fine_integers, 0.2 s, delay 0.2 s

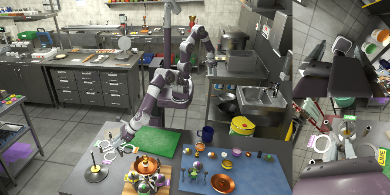R -244 -712 256, -68 -24 -70, -33 95 0, 26. L 320 386 233, 18 -10 -98, 32 -93 16, 94. Base. Camera 166 -1511 1041, -23 84 -50, 97 23 -5
-24408,-71216,25616,3880,-23142,1655,2561,32015,38620,23326,29520,5158,2450,9400,0,0,0

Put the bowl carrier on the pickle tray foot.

-24913,-71158,25615,3877,-23179,1677,10,31499,38676,23455,29506,5150,2531,9400,-7237,131,1
